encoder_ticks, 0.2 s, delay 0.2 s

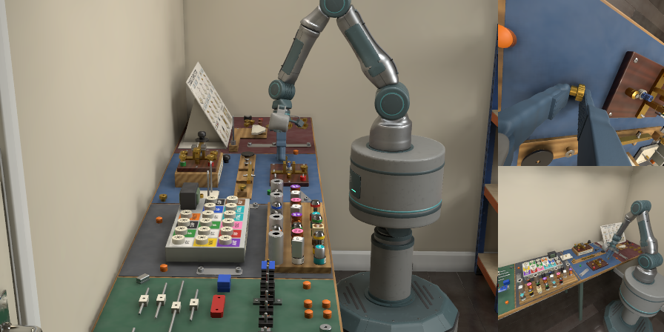R joints 17 26 130 40 34 -44, 431 -32 779, 6 35 -93, 14 92 36, 19. Torso joints 63. Base. Camera 842 2542 1626, -11 -94 -32, -99 12 -1
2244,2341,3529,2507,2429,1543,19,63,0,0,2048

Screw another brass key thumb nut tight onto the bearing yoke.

2245,2341,3528,2506,2430,1544,34,63,0,0,2048
